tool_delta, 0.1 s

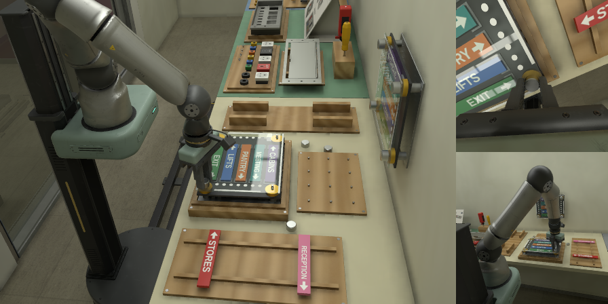R -110 710 863, 0 100 0, -50 0 -87, 24. Base. Camera 786, -4 59 81, 100 7 0

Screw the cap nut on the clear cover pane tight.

R500500500500500551476 B500500500
